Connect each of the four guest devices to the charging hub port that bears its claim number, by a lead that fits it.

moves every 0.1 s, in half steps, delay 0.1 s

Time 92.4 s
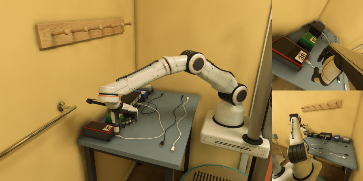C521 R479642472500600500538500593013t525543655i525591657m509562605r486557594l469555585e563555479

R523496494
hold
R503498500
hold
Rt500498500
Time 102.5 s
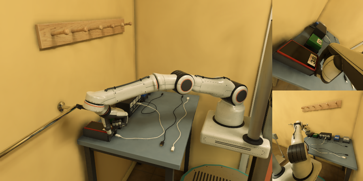C521 R466648476502600506544494589000t522560652i527574656m509563593r486559583l469558575e551579477

R505502509t502491500i500508499m500499507r500500505l501498505
R507502509500502497500t502481503i499518501r500499506l501496507
R506500508t501481504i497519502m499499510r500499503l500498508
Rt501483504i497515502m499500507r500500503
Rt503487504i498505501r500500503
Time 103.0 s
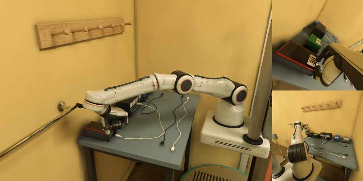C521 R466647476502600506546494588007t522549651i526592656m509561602r486558588l469555583e551579477

R506504501t503489505i499498500m500501502
Rt503498503i500498499m500501500r500499503
R507498499t503507500i502491496m500500496r500500499l501501497
R512490499500498497500t504514496i503486493r500500496l501501496
R523480497497494500500t503517493i503484492m500500495l502501496
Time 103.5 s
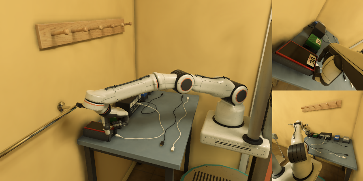C521 R467647476502600506546494589005t524549652i525589654m509562602r486558591l470556583e551578478

R535472493492490503500t501510495i501491496m500500495r500500496l501501496
R547472486491490505500t499485506i498509507m500500503r500500503l500500503
R556482481494492502500t498483507m500500507r500500503
R555490480497494502500
R543494484i499503501r500500503l500500502
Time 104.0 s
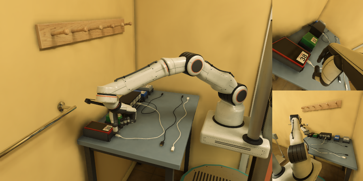C521 R477642472500600500539500592008t524546654i525588657m509561604r486558590l470556583e561557479

R527496492t500499500l500499502
Rr500500503
hold
hold
hold
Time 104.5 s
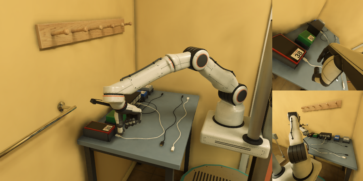C521 R482642470499600500538500592011t524544654i525590657m509562605r486558594l469555585e566551479

R498504507500504500500t500501500i500499499
R493514513500506500500t500504499i500496498m500500498r499500498l501501498
R486528521500510500500t500501500i500499500m500501500r499500500l501500499
R480534526500512500500t500503499i500497499m500500498r500500498l501500498
R479538529500512500500t501506498i501494498m500500495r500500496l501500496
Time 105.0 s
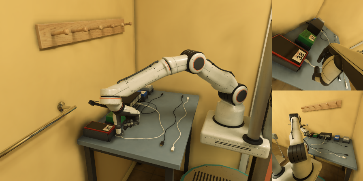C521 R479646474500600500544500590008t524546654i525588656m509562604r486557593l470556584e563555479

R481538525500512500500t500500501i500500501m500500501r500500501l500500501
R490532516
R498524507498502501500m500500503r500500503
R503516500i500501500m500500502r500500501
R503514500t500499500
